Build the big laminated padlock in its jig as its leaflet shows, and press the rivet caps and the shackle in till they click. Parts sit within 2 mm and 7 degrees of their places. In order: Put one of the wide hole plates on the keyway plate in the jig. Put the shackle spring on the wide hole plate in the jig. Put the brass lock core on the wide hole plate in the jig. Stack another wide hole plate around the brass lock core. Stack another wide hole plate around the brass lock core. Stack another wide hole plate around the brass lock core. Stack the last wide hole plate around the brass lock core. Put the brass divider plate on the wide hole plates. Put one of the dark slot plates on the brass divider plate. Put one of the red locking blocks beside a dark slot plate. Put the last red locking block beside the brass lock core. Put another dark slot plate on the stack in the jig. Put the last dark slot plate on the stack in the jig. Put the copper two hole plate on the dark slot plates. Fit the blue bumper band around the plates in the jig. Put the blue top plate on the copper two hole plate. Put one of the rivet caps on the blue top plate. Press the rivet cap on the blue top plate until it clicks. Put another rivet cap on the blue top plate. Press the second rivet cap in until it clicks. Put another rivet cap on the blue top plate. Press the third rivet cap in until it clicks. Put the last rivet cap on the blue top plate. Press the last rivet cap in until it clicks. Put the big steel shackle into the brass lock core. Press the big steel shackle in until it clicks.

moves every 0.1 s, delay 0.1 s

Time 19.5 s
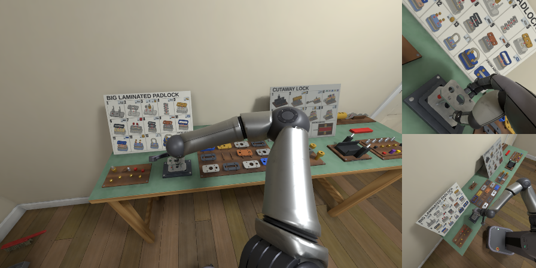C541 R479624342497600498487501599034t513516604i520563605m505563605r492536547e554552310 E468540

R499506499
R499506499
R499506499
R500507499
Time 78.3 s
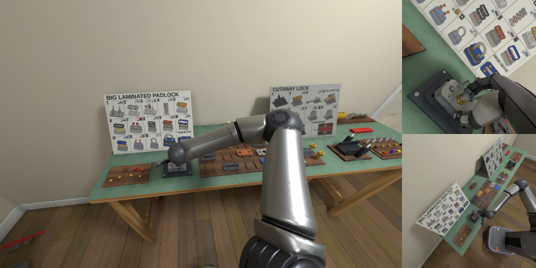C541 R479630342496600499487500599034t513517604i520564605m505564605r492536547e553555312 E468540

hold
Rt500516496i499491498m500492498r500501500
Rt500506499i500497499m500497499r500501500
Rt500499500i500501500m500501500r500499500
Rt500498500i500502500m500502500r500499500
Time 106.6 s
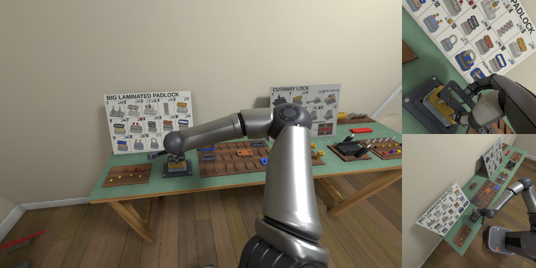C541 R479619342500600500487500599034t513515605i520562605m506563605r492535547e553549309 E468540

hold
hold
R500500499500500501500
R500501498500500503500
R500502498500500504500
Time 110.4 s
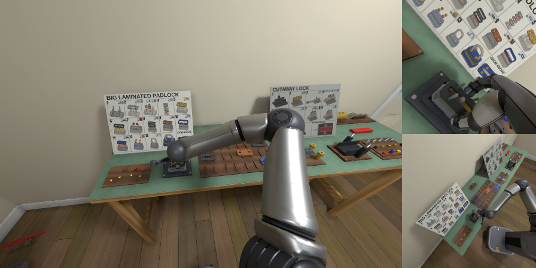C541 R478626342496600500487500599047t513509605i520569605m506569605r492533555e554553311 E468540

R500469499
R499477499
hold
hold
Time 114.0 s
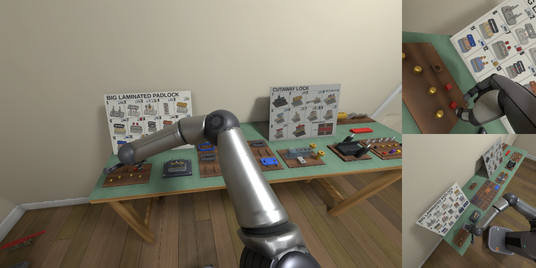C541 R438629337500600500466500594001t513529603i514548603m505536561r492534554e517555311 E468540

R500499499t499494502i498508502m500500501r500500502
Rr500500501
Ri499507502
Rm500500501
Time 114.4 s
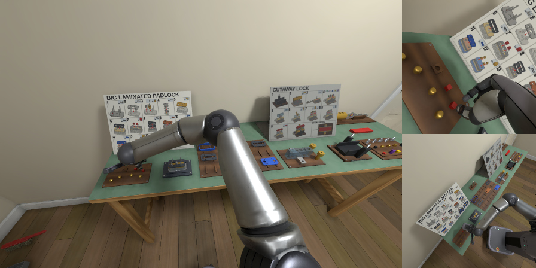C541 R438628337500600500466500594006t513526604i513553605m505536562r492534555e517555311 E468540

R501499499
hold
hold
hold
hold
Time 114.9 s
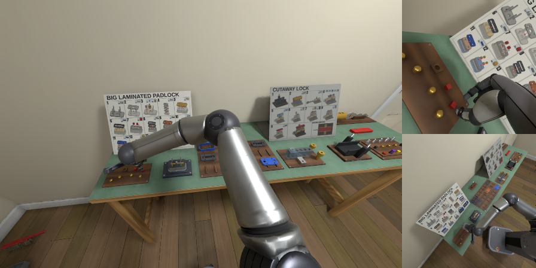C541 R439628337500600500466500594008t512524604i513554605m505536563r492534555e517555311 E468540

R500506500
R500512500
R500517500501501499500
R499517499
R500512499
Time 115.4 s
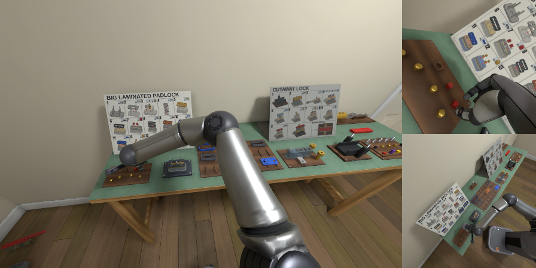C541 R439632337500600500466500594008t512524604i513554605m505536563r492534555e516557311 E468540

R500507499500500500500
R500502499e502504502
hold
hold
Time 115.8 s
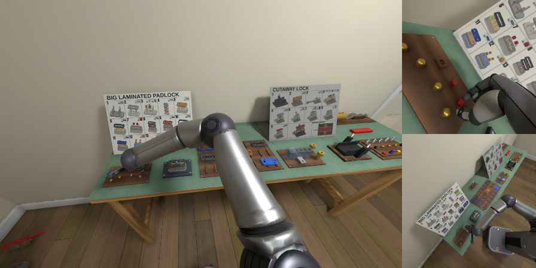C541 R439635337500600500467500594008t512524604i513554605m505536563r492534555e515558312 E468540

Rt500504500i500496500
Rt500505500i500495500
Ri500495500
Rt500504500i500494500
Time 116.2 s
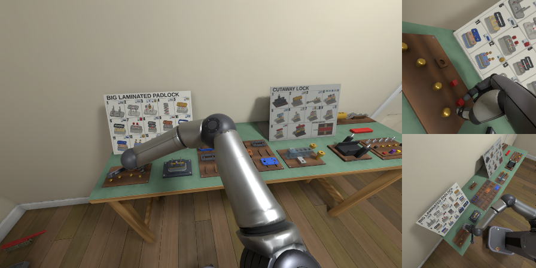C541 R439635337500600500466500594003t512527604i513551606m505536563r492534555e515558312 E468540

Rt500504500
Rt501503499i501496498m500500499
Rt501508497i501492496m500500498r500500498
Rt501511496i502489495m500500497
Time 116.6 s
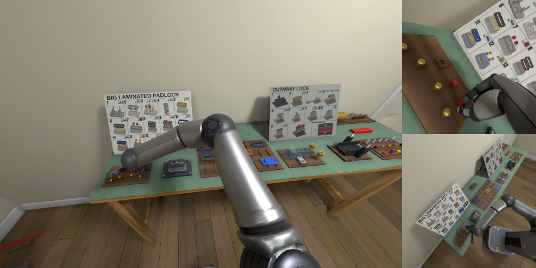C541 R439635337500600500466500594001t512528605i513549606m505536562r492534555e515558312 E468540

R500498499r500500497
R500489499m500500497
R501478499r500500498
R507466500500502500500m500500497r500500498
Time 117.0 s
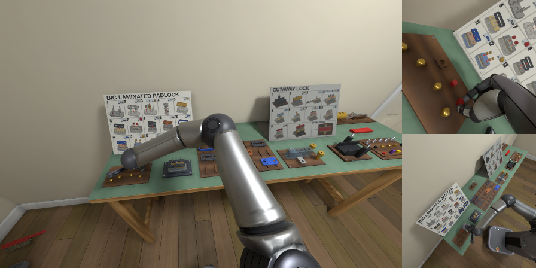C541 R439633337500600500467500594001t512529604i513548605m505537559r492534552e516557311 E468540

R516459500501505500500
R531460501501508500500m500500497r500500498e531478497
R544466502501511500500e540481498
R554475504501513500500m500500498r500500498e547485499
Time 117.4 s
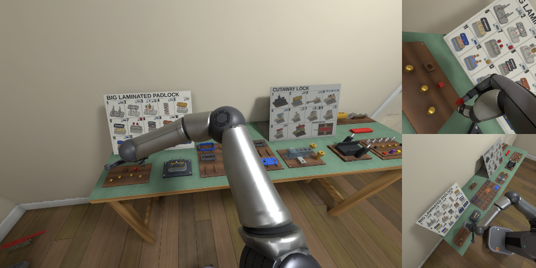C541 R445622338500600501472499596001t512529604i513548605m505537556r492534550e525550311 E468540

R559484504501514500500m500500498r500501498e549489498
R559492504502513500500
R556498504501511500500
R547501503501508500500m500501498r500501499
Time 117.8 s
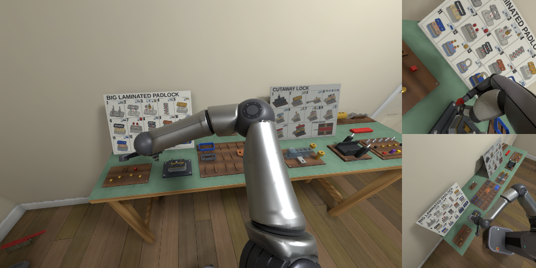C541 R462617340499600502486497599001t512529604i513548605m505537554r492535548e540547310 E468540

R536502502
R523502500500503500500
hold
hold
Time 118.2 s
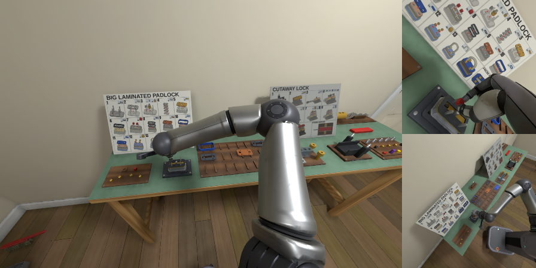C541 R474617341499600503492497600001t512529604i513548605m505538552r492535547e548547309 E468540

hold
hold
hold
R499500499499500499500
R499500498498499499500
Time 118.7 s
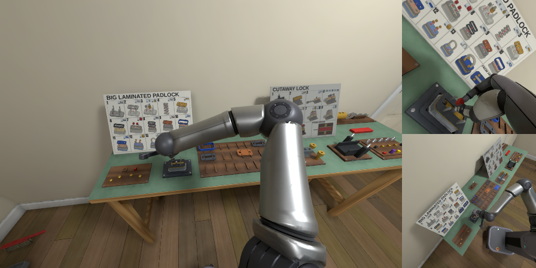C541 R474617341499600502492498600001t512529604i513548605m505538552r492535547e548547309 E468540

R499502498t502511497r500501499
R499503498
R500505499499500500500
R500506499
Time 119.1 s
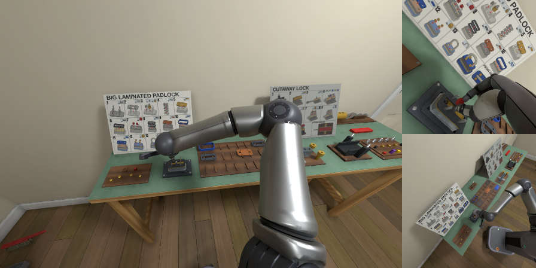C541 R474618341500600501491499600001t513529604i513548605m505538552r492536547e548548310 E468540

R500506499
R499506499
R499506499
R499506499
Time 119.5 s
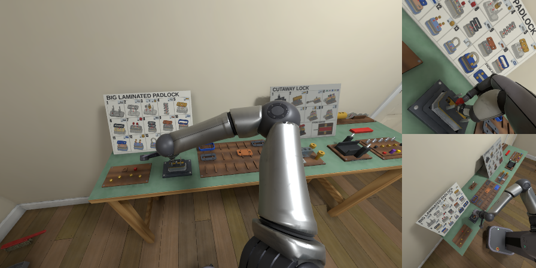C541 R474621341500600500491500600001t513529604i513548605m505538552r492536546e547548310 E468540

R500506499
R500506499
R500506499
R499506499e500505503
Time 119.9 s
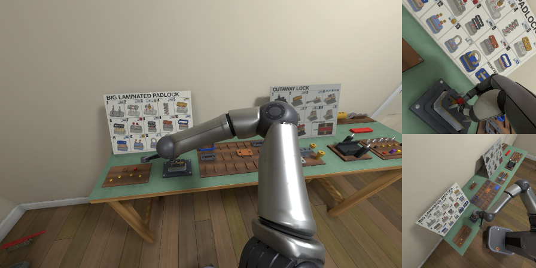C541 R475623341500600500491500600001t513529604i513548605m505538552r492536546e547549310 E468540

R499505499
R499504499
R499503500
R499502501
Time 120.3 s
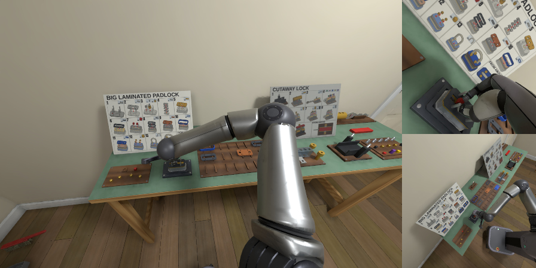C541 R474625341500600500491500600001t513529604i513548605m505538552r492536546e546550311 E468540

R499501502
hold
R499500501
hold
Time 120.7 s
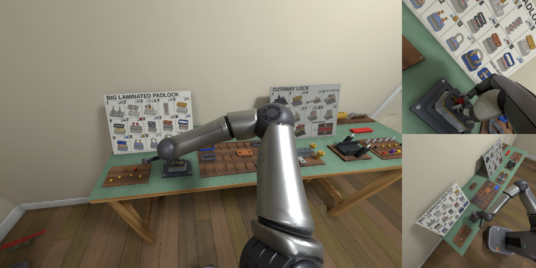C541 R474625342500600500491500600001t513529604i513548605m505538552r492536546e546551312 E468540

R499500499
R500500498
hold
hold
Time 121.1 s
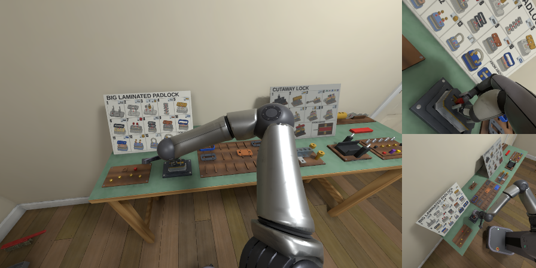C541 R474625341500600500491500600001t513529604i513548605m505538552r492536546e546551311 E468540

hold
hold
R499500499
R498500498
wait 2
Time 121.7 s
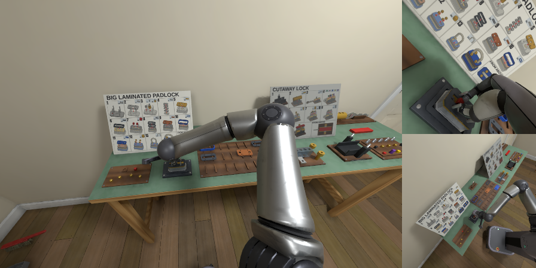C541 R474625341500600500491500600001t513529604i513548605m505538552r492536546e546551311 E468540

hold
hold
Rt501506498i501495499
Rt501500500i500499500
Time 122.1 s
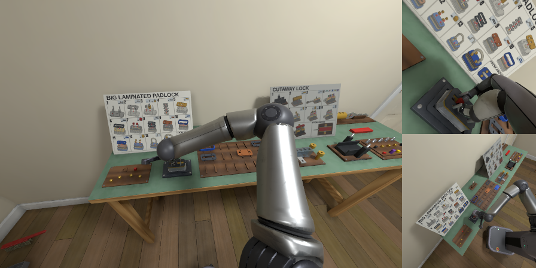C541 R474625341500600500491500600001t512530604i513548605m505538552r492536546e546551311 E468540

Rt500498500i500501500
Rt500497500i500503500
Rt500496500i500504500
hold
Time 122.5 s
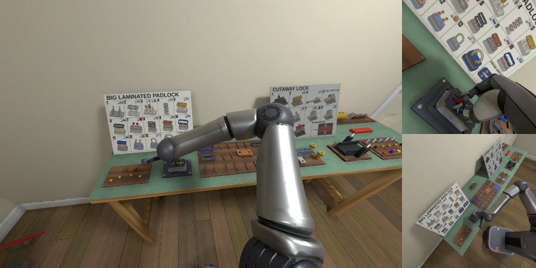C541 R474625341500600500491500600004t512527604i513551605m505538552r492536546e546551311 E468540

Ri499503500
Rt500497500i499503500
R500499499t501495500i499505500m500500502r500499503
R501497499t501495500i499505500m500499506r500499504
R499491499t501496500i499503500r500499504
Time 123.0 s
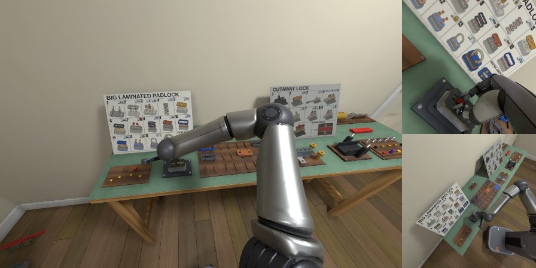C541 R474625341500600500491500600009t512524604i513555605m505538553r492536548e546551311 E468540

R496482499t500500501i500499500r500499504
R483478499t500502500m500500504r500499504
R465482498m500499503
R448491498t501504499i500499500m500500504r500499503e452497502
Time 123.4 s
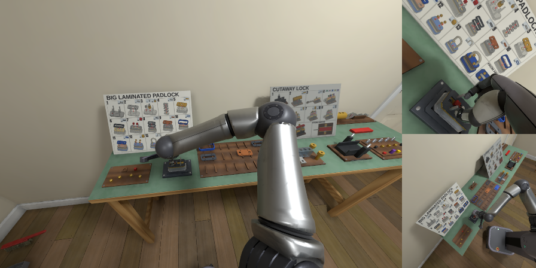C541 R472620341500600500491500600012t511521605i512556605m505536559r492534553e543548310 E468540

R437502497500501500500t501507499i501495499m500500502e440505503
R433509497t501509498i501492498m500501498r500500498
R433514496t500498500i500501500m500500501r500500501
R434517496t500497501i500503501
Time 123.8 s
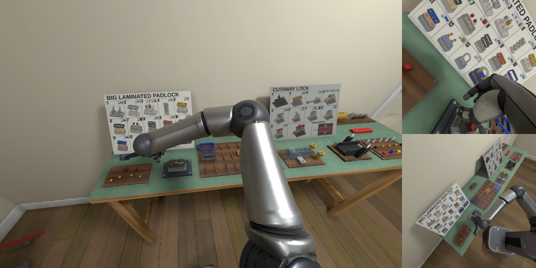C541 R451621340500600500492500600002t513529603i513550604m506537560r492534554e524550310 E468540

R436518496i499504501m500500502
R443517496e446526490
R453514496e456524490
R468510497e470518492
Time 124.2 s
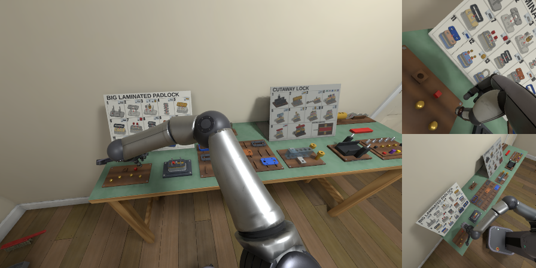C541 R432627339500600500492500600008t513524605i513554605m506536562r492534556e506557307 E468540

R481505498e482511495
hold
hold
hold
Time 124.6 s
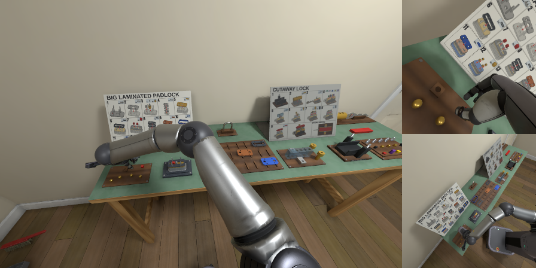C541 R428629339500600500492500600008t513524605i513554605m506536562r492534556e501560306 E468540

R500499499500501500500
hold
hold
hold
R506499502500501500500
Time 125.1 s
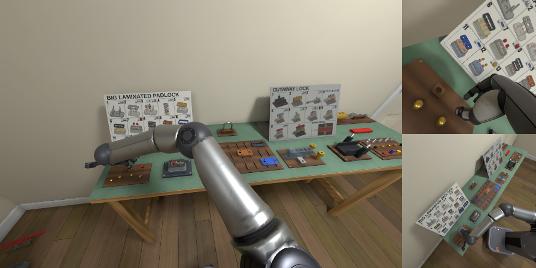C541 R427629339500600500493500600008t513524605i513554605m506536562r492534556e501560306 E468540

R511499505500503500500
R515499507500506500500
R515499507500509500500
R515499507500509500500
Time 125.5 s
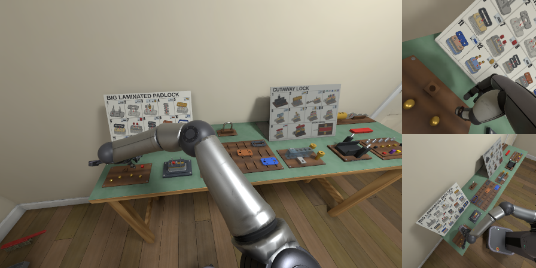C541 R431629341500600500498500600008t513524605i513554605m506536562r492534556e503559307 E468540

R515499507
hold
R507499503
hold
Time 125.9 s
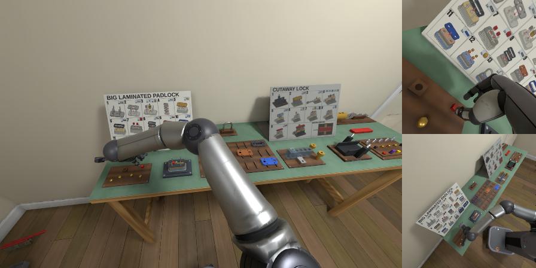C541 R435629343500600500504500600008t513524605i513554605m506536562r492534556e505559307 E468540

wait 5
R500499499
hold
hold
R500505498
R499512497
R499517497e496511502
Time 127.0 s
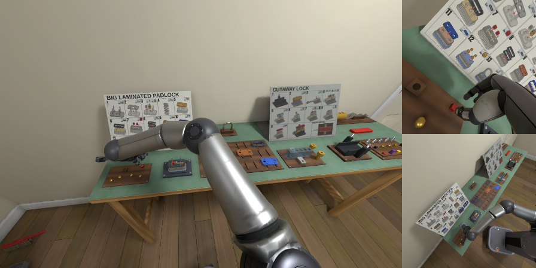C541 R435629343500600500504500600008t513524605i513554605m506536562r492534556e505559308 E468540

R499517498
R499512499
hold
hold
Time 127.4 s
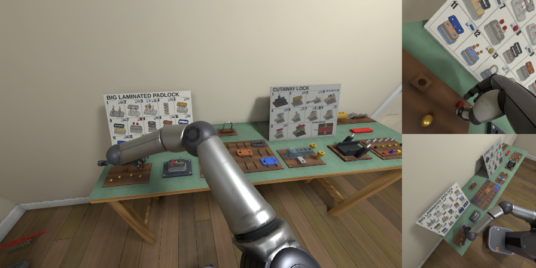C541 R435634343500600500504500600008t513524605i513554605m506536562r492534556e504562308 E468540

hold
Rt500505500i500497500
Rt500506500i500496500
Rt500506500
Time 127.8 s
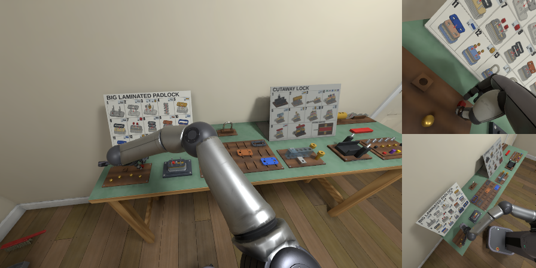C541 R435634343500600500504500600003t513528605i513552605m506536562r492534556e504562308 E468540

Rt500506500i501496500
Rt500502500i500497500
Rt500504499i500496499r500500499
Rt501508497i501492497m500500498r500500498
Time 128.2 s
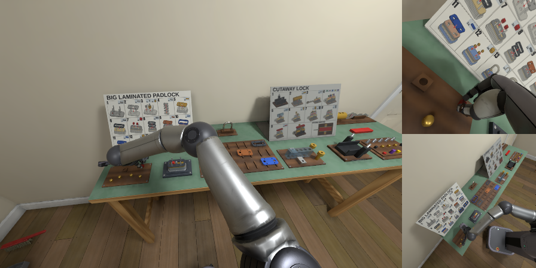C541 R435634343500600500504500600001t513530605i513551606m506536562r492534556e504562308 E468540

Rt501512496i502489496m500500497
R500497499r500500497
R500487499t501512496i502489497m500500497
R502475498i502489496m500500497r500500498
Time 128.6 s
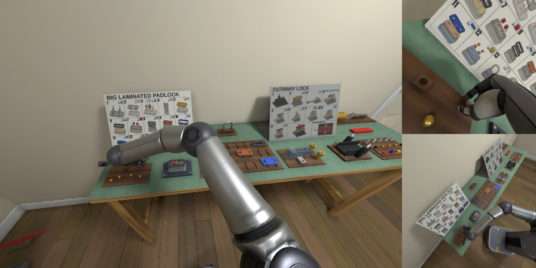C541 R435634343500600500504500600000t513531605i513550605m506537559r492534553e504561308 E468540

R513464498501499500500r500500498
R527459497501498500500e534472504
R545462497501496500500m500500497r500500498e551470507
R557469496501495500500e563473507
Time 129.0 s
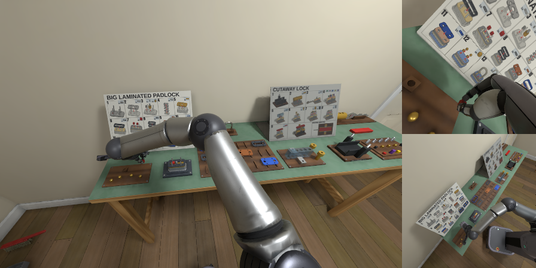C541 R442623343500600501502499600000t513531605i514549605m506537556r492534551e513554309 E468540

R566478496501494500500r500500498e570477505
R569485496501494500500m500500498r500501498e573484502
R569491495501495500500e573491499
R566497495501496500500e570499496
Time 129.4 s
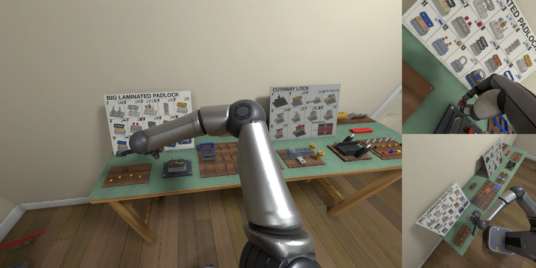C541 R462617342499600502495498600000t513531605i514549605m506537554r492535548e535548310 E468540

R556501495501497500500
R544503496t502512496m500501499r500501499
R527503497500499499500
hold
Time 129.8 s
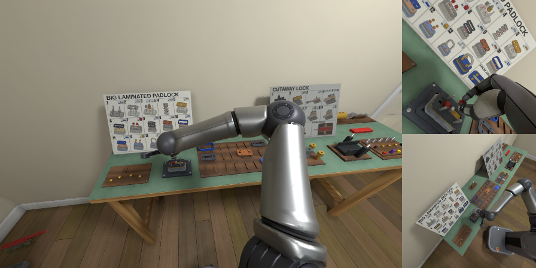C541 R478617342499600503493497600000t513531605i514549605m506538553r492536547e551548309 E468540

hold
hold
R500499500
hold
hold
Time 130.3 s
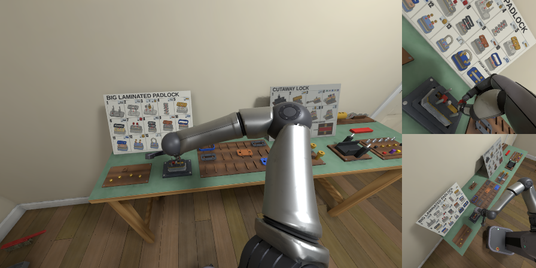C541 R479617342500600503493497600000t513531605i514549605m506538552r492536547e553549309 E468540

R499499499499499500500
R498500498498499499500
R499502498
R499505498498500500500
R499507499499500500500
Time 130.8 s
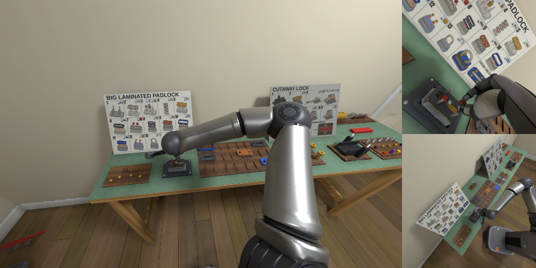C541 R479618342500600501492499600000t513531605i514549605m506538552r492536547e552549309 E468540

R499507499
R499507499
R499507499
R500507499
